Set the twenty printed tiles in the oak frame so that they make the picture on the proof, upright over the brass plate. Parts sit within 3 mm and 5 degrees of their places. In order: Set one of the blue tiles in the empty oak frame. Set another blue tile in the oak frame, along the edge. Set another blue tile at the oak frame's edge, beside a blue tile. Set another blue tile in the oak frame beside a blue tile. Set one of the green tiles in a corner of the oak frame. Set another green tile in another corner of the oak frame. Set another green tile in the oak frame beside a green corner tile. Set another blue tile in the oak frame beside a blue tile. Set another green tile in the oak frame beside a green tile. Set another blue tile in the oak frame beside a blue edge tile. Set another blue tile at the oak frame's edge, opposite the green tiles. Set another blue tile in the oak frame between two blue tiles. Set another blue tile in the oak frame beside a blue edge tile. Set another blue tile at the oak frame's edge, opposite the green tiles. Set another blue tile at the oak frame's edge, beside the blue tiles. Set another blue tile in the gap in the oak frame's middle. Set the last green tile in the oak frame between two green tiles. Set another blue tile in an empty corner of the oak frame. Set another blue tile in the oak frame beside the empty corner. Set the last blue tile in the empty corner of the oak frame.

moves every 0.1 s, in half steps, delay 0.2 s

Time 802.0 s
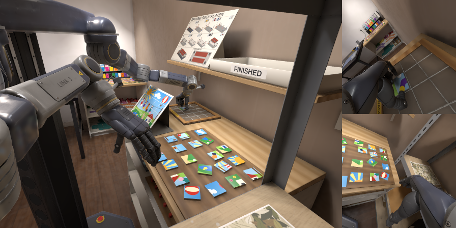C523 R476571350500600500596500473096t515488623i521606624m504606625r487607622l472604602e450527279 L526610538500600500538500407032t516485608i516420610m506455564r490458558l478459552e459544500

L519486466500508500500m500500506r500500502l501502503
L533490444500512500500t500500501m500500505r500500502l500500502
L543496424500518500500r500500502l500500502e528500487
L550500405500524500500m500500502r500500502l500500502e533500485
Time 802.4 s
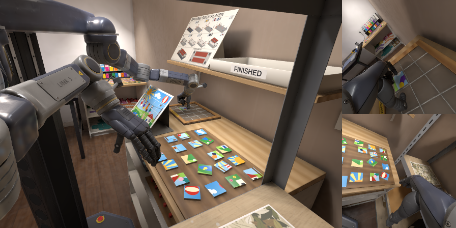C523 R476571350500600500596500473096t515488623i521606624m504606625r487607622l472604602e450527279 L529607533500600500534500406037t516489612i515418613m506456572r490459561l479461556e460543500

L554500392500528500500r500500502e538504478
L553500385500530500500r500500502l500500502e539506474
L549498384500532500500e540504472
L542494381500534500500e536504473
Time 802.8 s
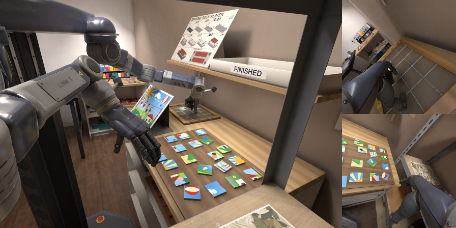C523 R476571350500600500596500473096t515488623i521606624m504606625r487607622l472604602e450527279 L541607512500600500515500401036t515488612i515418613m506456574r490459564l478461558e467543497

L533492380498536499500r500501501e533502474
L521492378498540499500e527502478
L511492376500544500500e523504479
L492492376500548500500e514506484
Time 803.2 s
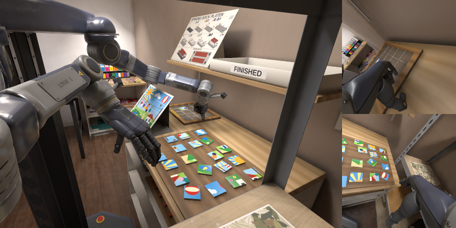C523 R476571350500600500596500473096t515488623i521606624m504606625r487607622l472604602e450527279 L550607485500600500489500401036t515488612i515418613m506456574r490459566l478461559e475544491

L474492380498550499500e503506492
L449494390498552499500e490506503
L428496399500552500500e481506512
L410498416500550500500e472506519
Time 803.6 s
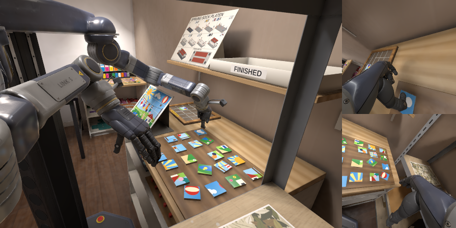C523 R476571350500600500596500473096t515488623i521606624m504606625r487607622l472604602e450527279 L547605458500600500453500412036t515488612i515418613m506456574r490460566l478461559e477545488

L395498432499546502500e465504526
L386502445497544501500e459498530
L384504457498540499500e459494530
L395504472500532500500e465492526
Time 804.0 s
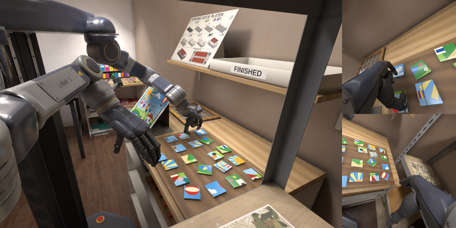C523 R476571350500600500596500473096t515488623i521606624m504606625r487607622l472604602e450527279 L526605441500600501424500435036t515488612i515418613m506456574r490460566l478461559e471546492

L415502482499524502500e473490520
L440502489499516502500e484490513
L462502494499510502500
L482504498
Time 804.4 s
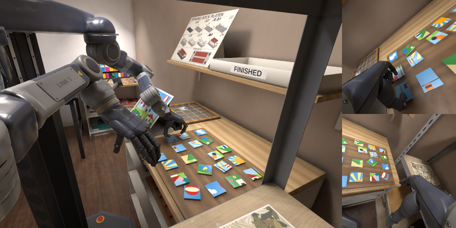C523 R476571350500600500596500473096t515488623i521606624m504606625r487607622l472604602e450527279 L505606435501600500411500454036t515488612i515418613m506456574r490460566l478461559e463545498

L494506500
hold
L498502499
hold
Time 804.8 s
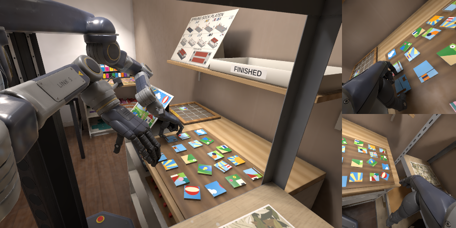C523 R476571350500600500596500473096t515488623i521606624m504606625r487607622l472604602e450527279 L502607434500600500410500457036t515488612i515418613m506456574r490460566l478461559e462544499

hold
hold
hold
L499500502
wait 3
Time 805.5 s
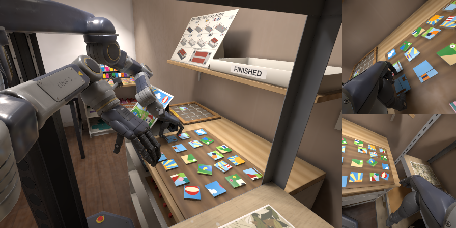C523 R476571350500600500596500473096t515488623i521606624m504606625r487607622l472604602e450527279 L502607434500600500410500457036t515488612i515418613m506456574r490460566l478461559e462544499

L497508501
L497516501500502500500
L497518501
L497516501
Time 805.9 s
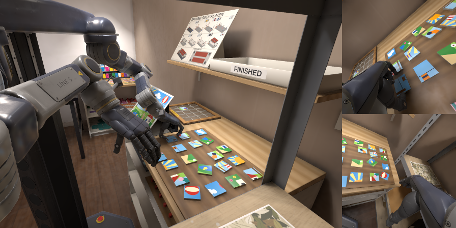C523 R476571350500600500596500473096t515488623i521606624m504606625r487607622l472604602e450527279 L502609435500600500410500457036t515488612i515418613m506456574r490460566l478461559e461544499

L498512499
L498508499
hold
hold
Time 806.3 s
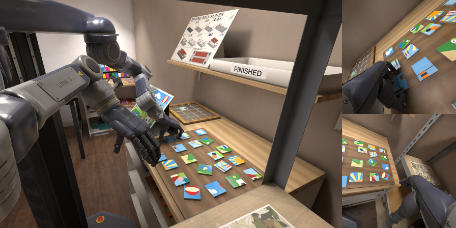C523 R476571350500600500596500473096t515488623i521606624m504606625r487607622l472604602e450527279 L502612435500600500409499458036t515488612i515418613m506456574r490460566l478461559e461545499

hold
Lt500497496i500503495
Lt501495495i501505495
Li501505496
Lt501496498i501504499
Lt500499500i500501500
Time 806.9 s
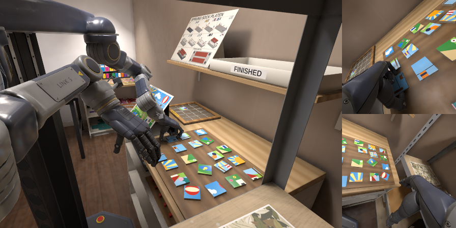C523 R476571350500600500596500473096t515488623i521606624m504606625r487607622l472604602e450527279 L502612435500600500409499458032t516485609i516421608m506456574r490460566l478461559e461545499

Lt499497499i500503499m500500498r500500498l501499499
Lm500500497r500500497l501499497
L498496499t500495499i501505499m500500497
L498490499m500500497r500500497l501500497
L498478499m500500497r500500497
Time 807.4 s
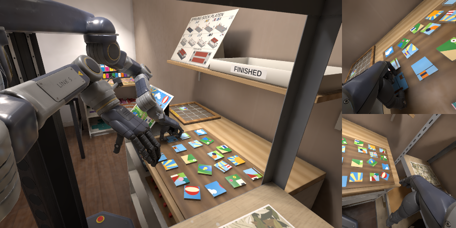C523 R476571350500600500596500473096t515488623i521606624m504606625r487607622l472604602e450527279 L502612435499600500409499458028t516483607i516423607m506456572r490460564l479460558e461545499

L500470500m500500497l500500498
L515476501501496498500m500500497r500500497l500500498
L533486504500490500500e517502489
L557492506500480500500m500500497r500499498l500499498e527512480
